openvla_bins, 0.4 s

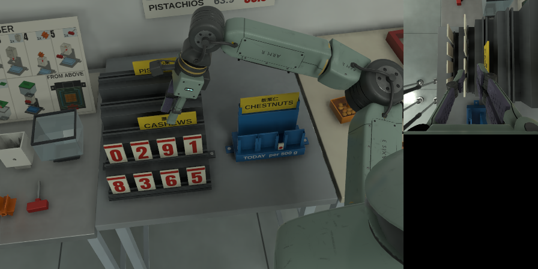R -70 -53 985, -33 62 72, -10 -78 62, 24. Base. Camera 945, -5 -62 -78

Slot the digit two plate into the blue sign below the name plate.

76 155 135 129 127 129 51 128 128 128
